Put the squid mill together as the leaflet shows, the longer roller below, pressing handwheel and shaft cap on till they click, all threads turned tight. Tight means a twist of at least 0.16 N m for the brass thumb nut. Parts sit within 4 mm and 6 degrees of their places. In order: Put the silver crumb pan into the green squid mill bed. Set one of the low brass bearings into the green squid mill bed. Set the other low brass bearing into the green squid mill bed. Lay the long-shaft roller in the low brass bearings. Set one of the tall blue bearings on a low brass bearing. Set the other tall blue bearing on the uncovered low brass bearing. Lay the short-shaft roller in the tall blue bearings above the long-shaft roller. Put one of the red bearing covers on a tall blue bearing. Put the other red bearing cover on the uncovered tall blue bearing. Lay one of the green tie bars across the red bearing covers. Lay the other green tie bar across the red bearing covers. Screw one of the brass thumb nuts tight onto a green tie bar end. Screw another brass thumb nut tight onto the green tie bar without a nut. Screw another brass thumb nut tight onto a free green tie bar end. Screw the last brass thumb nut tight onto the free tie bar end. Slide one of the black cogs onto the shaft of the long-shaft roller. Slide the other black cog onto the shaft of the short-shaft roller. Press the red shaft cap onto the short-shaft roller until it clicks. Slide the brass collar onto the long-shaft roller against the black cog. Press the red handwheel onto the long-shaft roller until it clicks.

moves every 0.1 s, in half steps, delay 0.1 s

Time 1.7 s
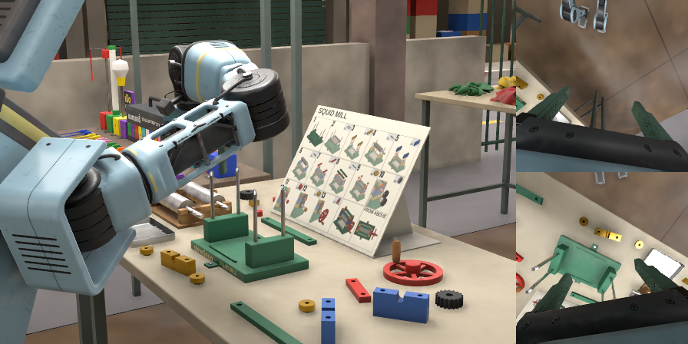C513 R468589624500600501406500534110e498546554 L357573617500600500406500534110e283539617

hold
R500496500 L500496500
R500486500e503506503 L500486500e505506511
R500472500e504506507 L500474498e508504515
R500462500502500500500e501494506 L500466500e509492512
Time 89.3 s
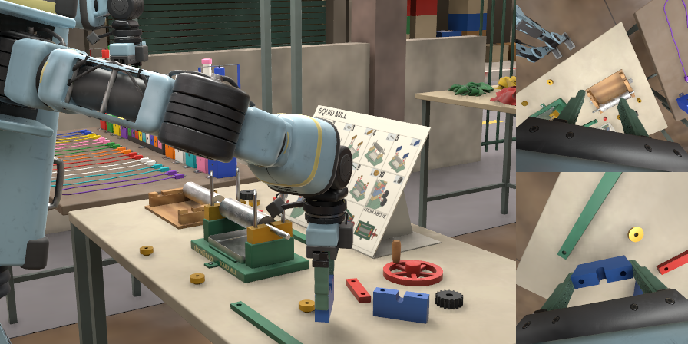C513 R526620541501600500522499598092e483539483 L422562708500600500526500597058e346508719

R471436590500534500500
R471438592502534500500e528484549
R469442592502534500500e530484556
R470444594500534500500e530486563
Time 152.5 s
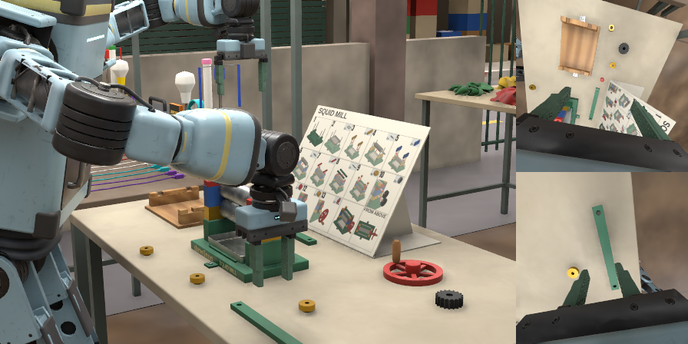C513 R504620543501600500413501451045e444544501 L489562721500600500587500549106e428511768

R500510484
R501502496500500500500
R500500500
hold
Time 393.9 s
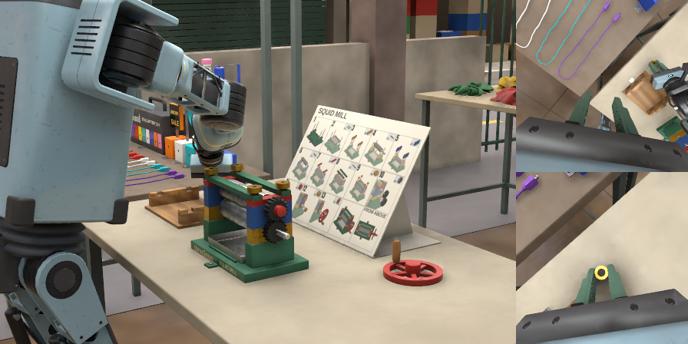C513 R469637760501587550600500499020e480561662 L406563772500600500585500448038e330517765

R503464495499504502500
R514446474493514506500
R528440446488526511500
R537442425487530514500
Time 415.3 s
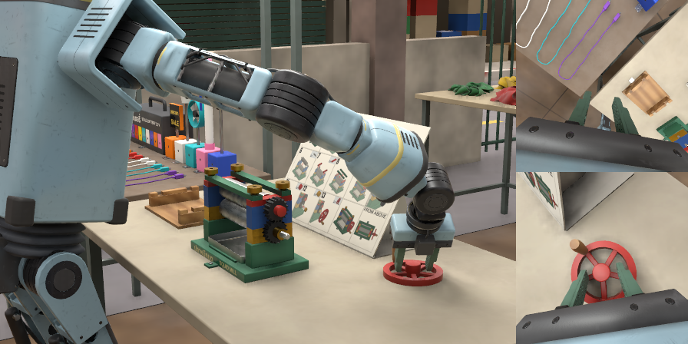C513 R575634602499587550600500502043e513547554 L406562772500600500585500448038e330517765

R500500500500500500471
hold
hold
R500488500500502500500
R500476500498506500500
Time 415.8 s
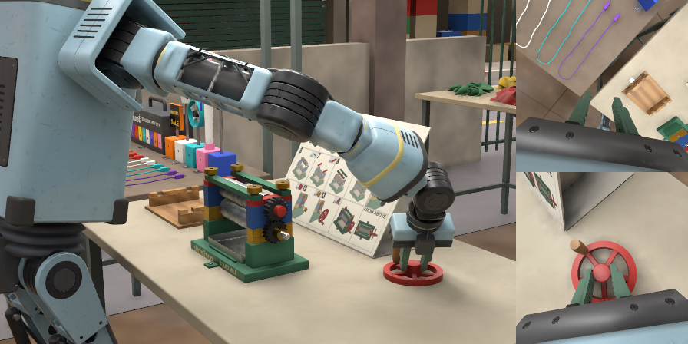C513 R575634602498587550600501502029e513547555 L406563772500600500585500448038e330517765

R501470498494516499500
R501474498489526499500
R501476496488532501500
R499476494488536501500
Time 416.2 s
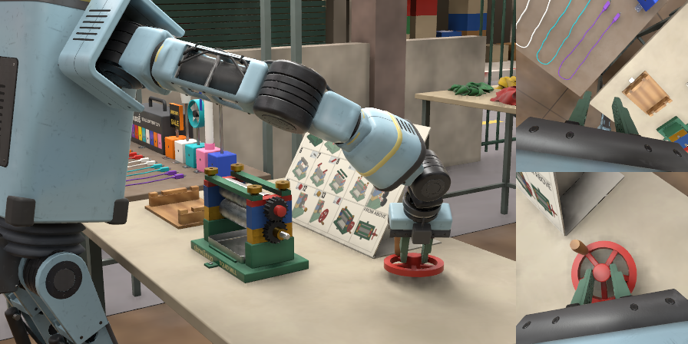C513 R575629601504589545600500491029e512542550 L407562772500600500585500448038e330517765

R495478495486536503500
R492480494487534505500
R490482492485534506500
R487482491485534506500
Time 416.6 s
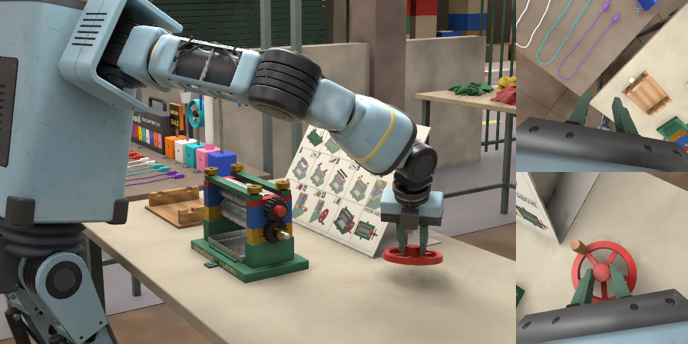C513 R574625600513593534594500465029e510537546 L406562772500600500585500448038e330517765

R485482491483534508500
R484482492484534510500
R482486492484534510500
R481488490484534510500
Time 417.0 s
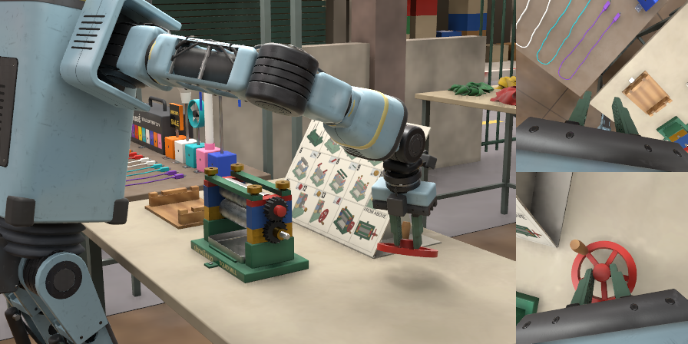C513 R571621598514597519582499443029e509535545 L406563772500600500585500448038e330517765

R479488489484532512500
R477488489485532514500
R475490492485532514500
R475492492485532514500
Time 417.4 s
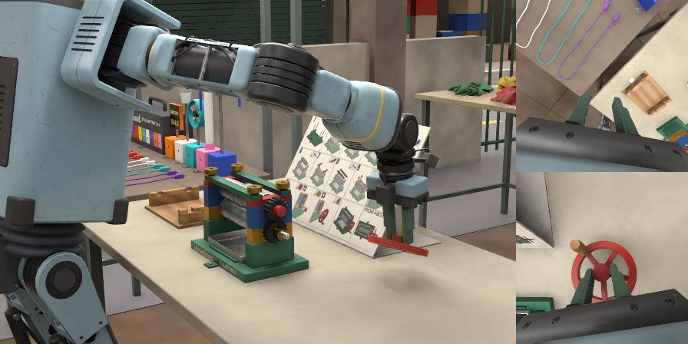C513 R566619596508600505565498424029e509535545 L407563772500600500585500448038e330517765

R475492490485532516500
R475492490486532518500
R473494490488530517500
R473496490488530517500
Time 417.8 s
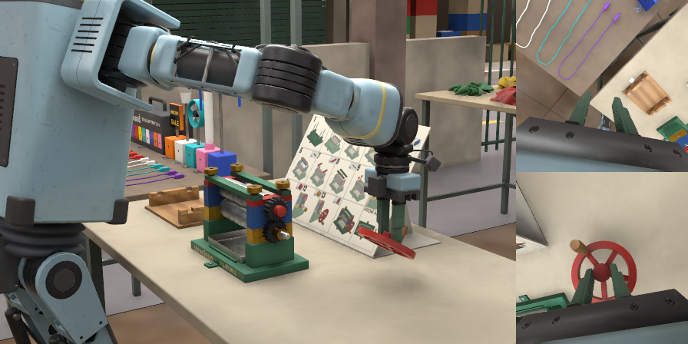C513 R561617594496600493545496411029e511536548 L407563772500600500585500448038e330517765

R473496490486530518500
R473496490486530518500
R471496493488530519500
R471496491488530519500
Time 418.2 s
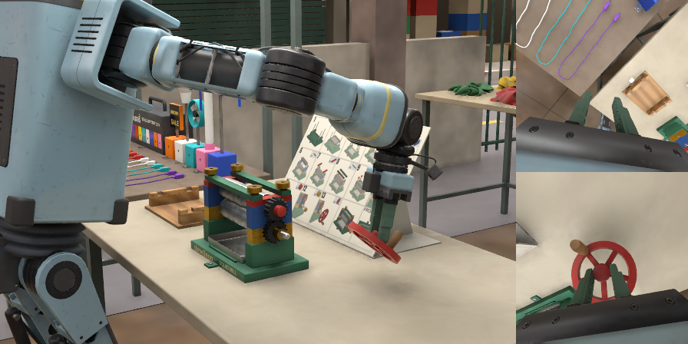C513 R555616592481597486525491404029e513537550 L407563772500600500585500448038e330517765

R471498493488530519500
R471498493490530519500
R471498493491530521500
R473498492491530521500
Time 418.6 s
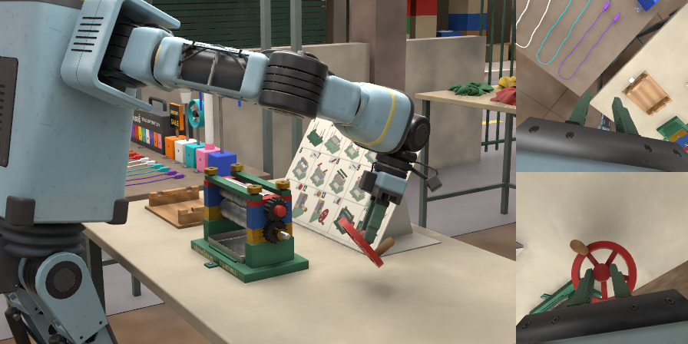C513 R549616590463592485504485401029e514538552 L407563772500600500585500448038e330517765

R474498494493530520500
R472498495493530520500
R472500495493532520500
R472500495493532522500
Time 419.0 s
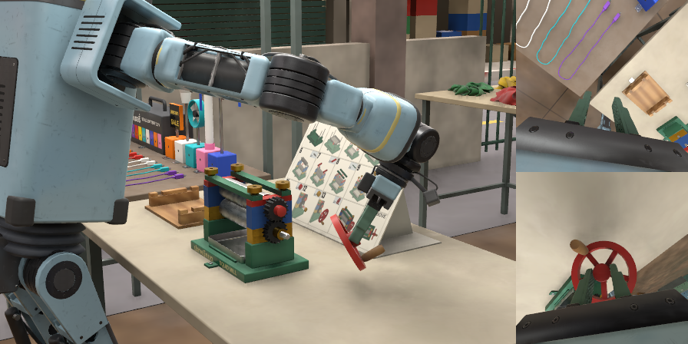C513 R543616589447584490484479404029e514540553 L407563772500600500585500448038e330517765

R472498495495532522500
R472498497495530520500
R472498497497532519500
R472500497497532519500
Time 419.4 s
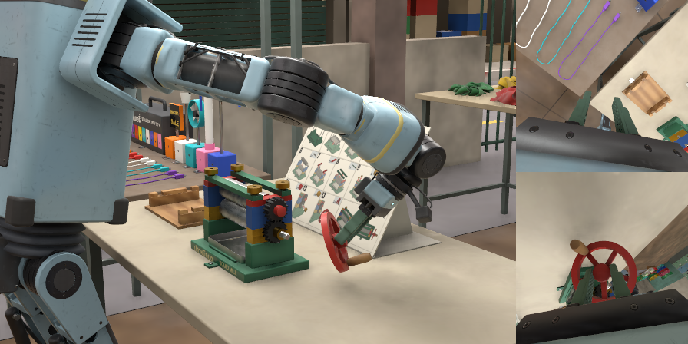C513 R537616588433574502465470411029e513541553 L407563772500600500585500448038e330517765

R472500497498532519500
R472500497498532519500
R474498496500534518500
R475498498500534518500
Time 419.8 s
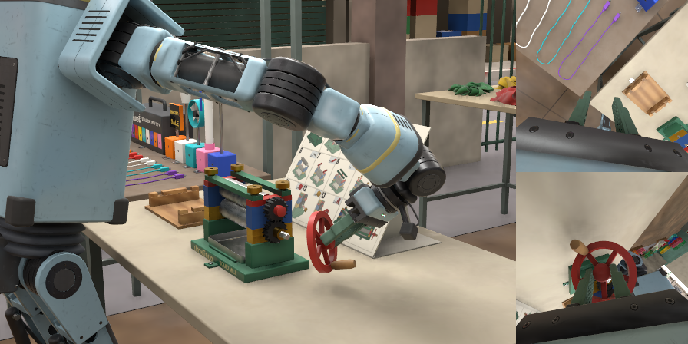C513 R530616587425564518449463422029e511541549 L407563772500600500585500448038e330517765

R475498498500534516500
R473500498502534516500
R473500498504534516500
R475500498503534514500
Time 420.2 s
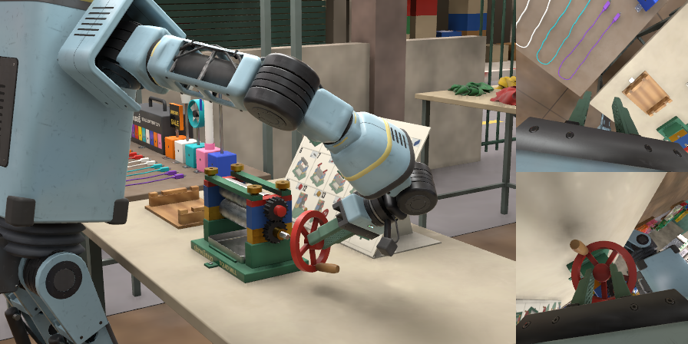C513 R525616587425554538436456437029e508540545 L407563772500600500585500448038e330517765

R477500497503534512500
R477500499505534511500
R483500498504526509500
R491500498503516505500
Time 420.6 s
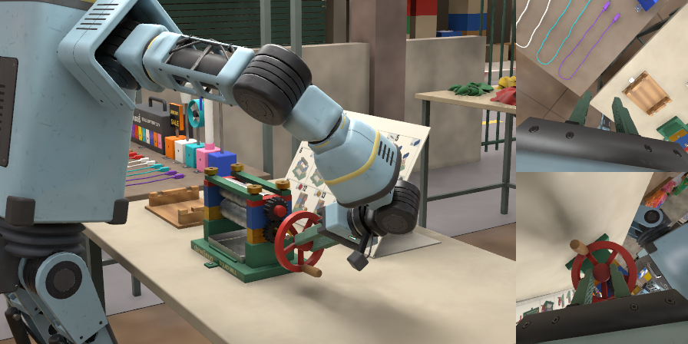C513 R519616586433546558426452453029e504536539 L407563772500600500585500448038e330517765

R496500501
R498500500500502500500
hold
hold
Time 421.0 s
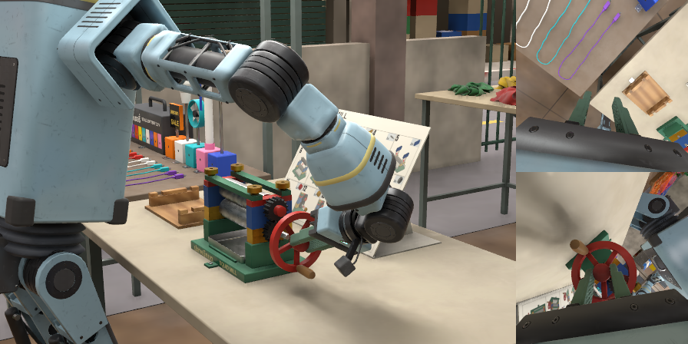C513 R518616586437544564424450458029e504535538 L407563772500600500585500448038e330517765

R492498510502498500500
R485498522
R483498525
R487498522501500498500
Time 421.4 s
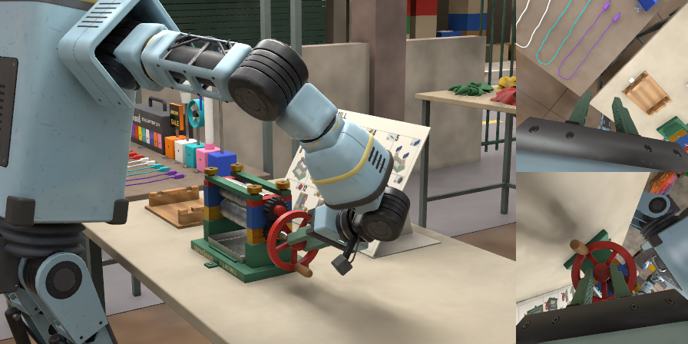C513 R517616589436544563424451458029e503534538 L407563772500600500585500448038e330517765

R488498519
R490500517
R494500510
hold
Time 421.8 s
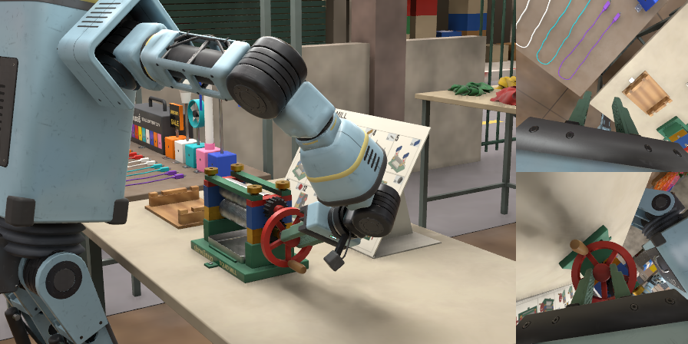C513 R514616593437544564423452457029e503533537 L407562772500600500585500448038e330517765

hold
hold
R497498505
R496498509
R493498512
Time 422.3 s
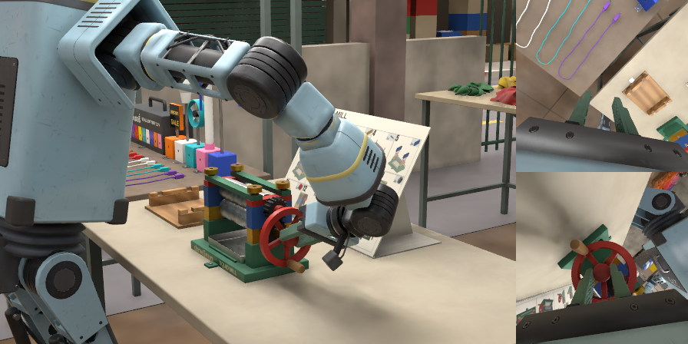C513 R514616594437544564423452457029e503533537 L407563772500600500585500448038e330517765

R493500512
R492500510
R493498512500500502500
R489498515
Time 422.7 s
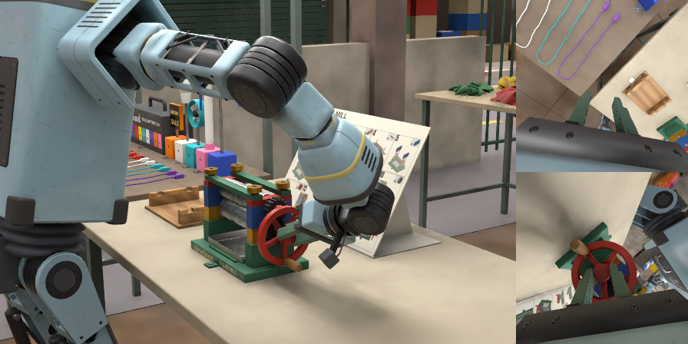C513 R513616596437545564423452458029e503533537 L407562772500600500585500448038e330517765

R488498519
hold
hold
R487498522
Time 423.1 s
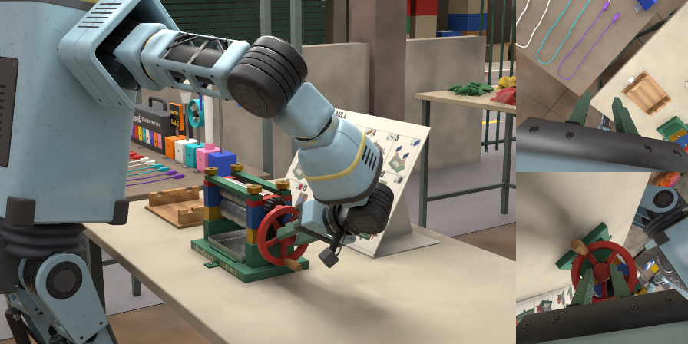C513 R513616596437545563423452458029e503533537 L407562771500600500585500448038e331517765

R483498525
R482498529
R481498531
hold
hold
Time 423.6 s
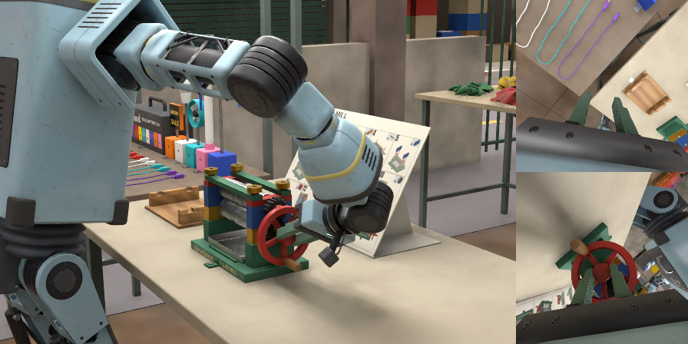C513 R512616596437546563423452458029e503533537 L407562771500600500585500448038e330517765

hold
hold
R485498522
R488498517
R492498510
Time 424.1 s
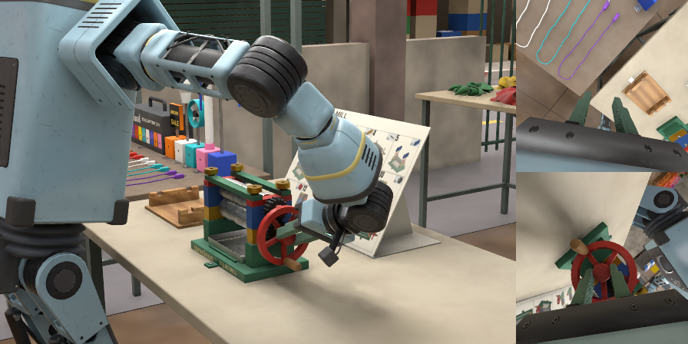C513 R512616596437546563423452458029e503533537 L407562771500600500585500448038e330517765

R497498503
R500498498
R502498493
hold
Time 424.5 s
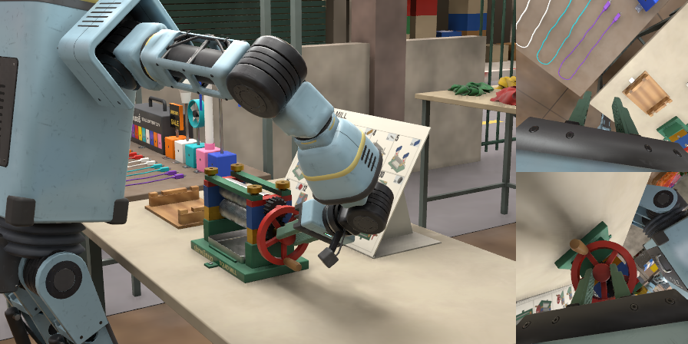C513 R512616596437545564423452458029e503533538 L406563772500600500585500448038e330517765

hold
hold
hold
R500500498500498500513
hold
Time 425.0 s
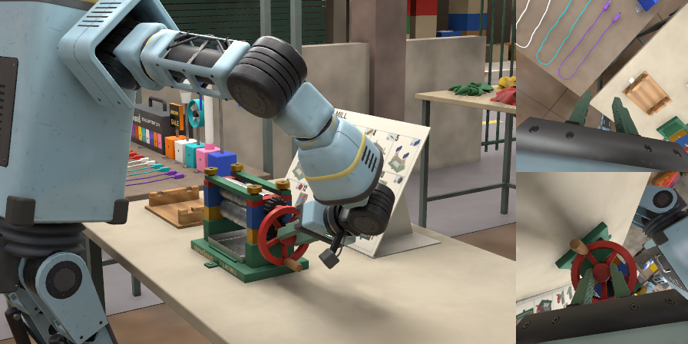C513 R513616596437544564423452458029e503533537 L407563772500600500585500448038e330517765

hold
hold
R501500498
R508496490
R517494477
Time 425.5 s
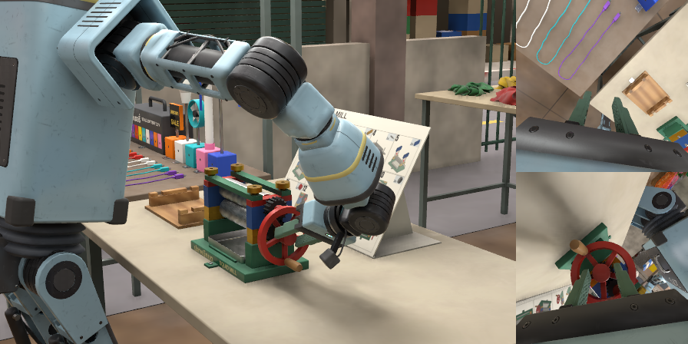C513 R513616595437544563424452457042e503533538 L407563772500600500585500448038e330517765

R529488460
R540482445
R550474436
R552468434
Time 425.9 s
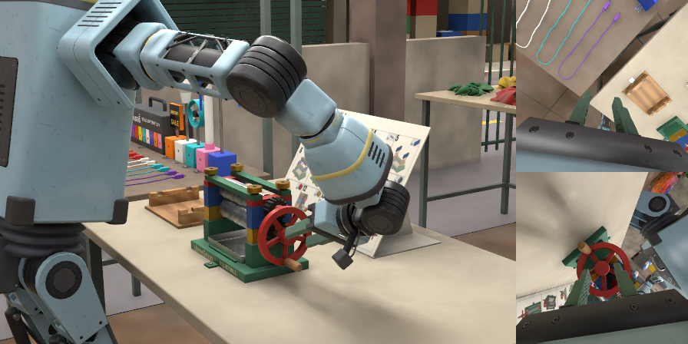C513 R519613587437544563423452457042e503533537 L406563772500600500585500448038e330517765

R550462434
R545464440
R533472457
R520482474
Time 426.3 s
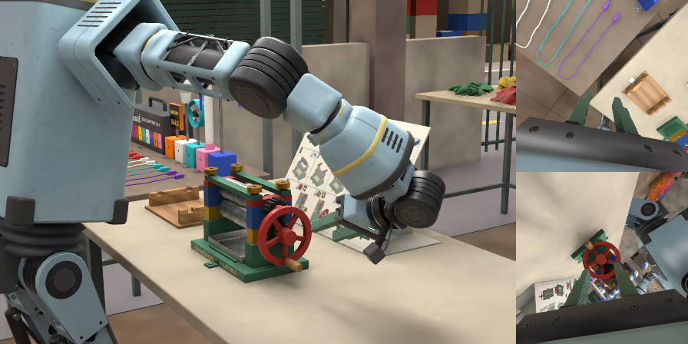C513 R529605573437544564423452457042e504534538 L406563772500600500585500448038e330517765

R509492487
hold
hold
hold
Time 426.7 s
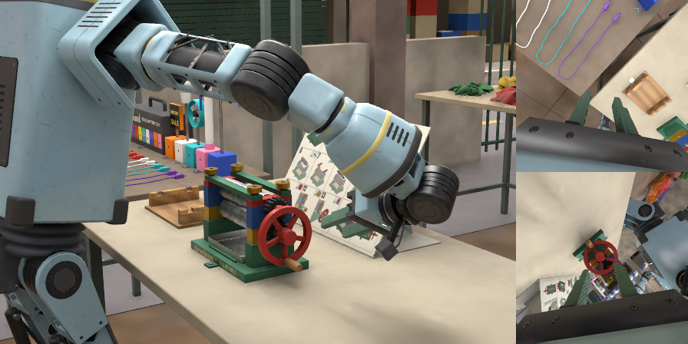C513 R532603569437544563424452457042e504535539 L406563772500600500585500448038e330517765

hold
hold
hold
hold
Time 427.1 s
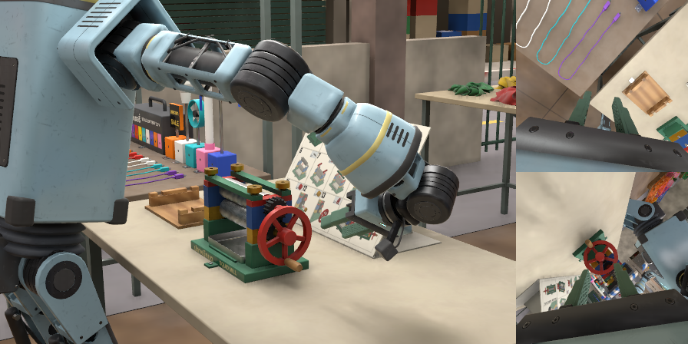C513 R532603569437544563424452457042e504535539 L406563772500600500585500448038e330517765

hold
hold
hold
hold
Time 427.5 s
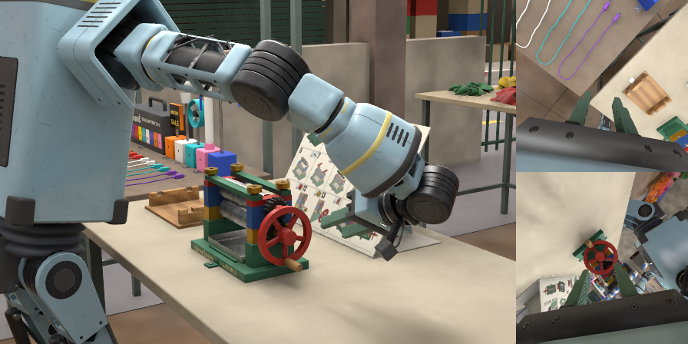C513 R532603569437544563424452457042e504535539 L406563772500600500585500448038e330517765

done
